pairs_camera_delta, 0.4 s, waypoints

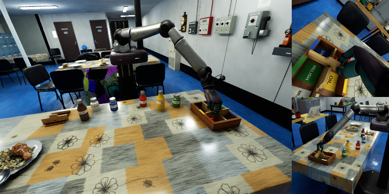R 394 86 758, 8 90 43, 14 42 -90, 3, tips 15 36 124, 23 53 125, 7 55 125, -10 43 56, -22 41 51. Base. Camera 1256, -6 -89 -44

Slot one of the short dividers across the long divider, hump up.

position x=+1 y=+17 z=+8 rotation rx=+0.0 ry=+0.0 rz=-0.1 grip=-3 thumb thumb_x=+3 thumb_y=+17 thumb_z=-6 index index_x=-2 index_y=-10 index_z=-4 middle middle_x=-1 middle_y=-8 middle_z=-4 ring ring_x=+0 ring_y=-1 ring_z=+0 little little_x=+0 little_y=+0 little_z=+1
